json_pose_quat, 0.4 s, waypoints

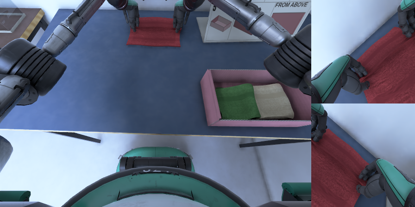R 746 -102 18, 2 5 -100, 99 11 3, 18, tips 15 26 125, 21 57 126, 4 60 126, -12 55 122, -28 59 109. L 753 97 17, 1 -5 -100, -98 20 -2, 17, tips 15 -26 125, 21 -57 126, 4 -60 125, -12 -55 121, -27 -59 109. Base. Head 0 52. Camera 173 0 388, 41 0 -91, 0 -100 0
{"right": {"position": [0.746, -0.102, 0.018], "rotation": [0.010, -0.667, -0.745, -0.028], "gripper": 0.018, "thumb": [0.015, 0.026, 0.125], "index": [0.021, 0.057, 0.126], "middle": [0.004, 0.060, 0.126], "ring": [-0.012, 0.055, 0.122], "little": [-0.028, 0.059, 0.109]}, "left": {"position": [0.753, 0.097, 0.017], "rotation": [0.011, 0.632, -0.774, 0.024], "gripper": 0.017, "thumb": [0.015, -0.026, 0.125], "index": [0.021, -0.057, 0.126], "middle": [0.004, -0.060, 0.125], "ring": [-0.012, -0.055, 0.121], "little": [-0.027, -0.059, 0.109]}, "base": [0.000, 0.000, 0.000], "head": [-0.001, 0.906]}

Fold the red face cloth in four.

{"right": {"position": [0.747, -0.103, 0.015], "rotation": [0.009, -0.667, -0.745, -0.028], "gripper": 0.000, "thumb": [0.015, 0.037, 0.124], "index": [0.021, 0.047, 0.124], "middle": [0.004, 0.051, 0.125], "ring": [-0.012, 0.047, 0.122], "little": [-0.027, 0.051, 0.109]}, "left": {"position": [0.753, 0.098, 0.014], "rotation": [0.012, 0.633, -0.774, 0.022], "gripper": 0.000, "thumb": [0.015, -0.036, 0.125], "index": [0.021, -0.048, 0.125], "middle": [0.004, -0.053, 0.125], "ring": [-0.012, -0.048, 0.122], "little": [-0.027, -0.051, 0.109]}}
